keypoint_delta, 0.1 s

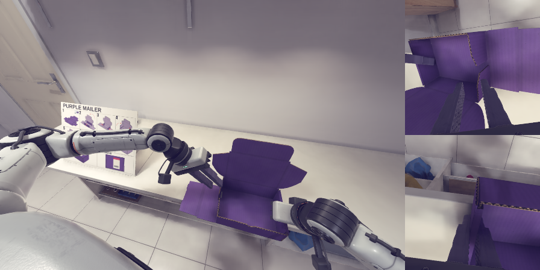R 271 524 211, 10 91 41, -97 0 25, 9. L 43 438 279, 59 81 -1, -79 58 21, 30. Base. Head 26 38. Camera 552, 0 62 79, 100 0 0

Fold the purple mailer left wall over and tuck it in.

R500501500496500501504500499 L479503505502499499502498499 B500500500
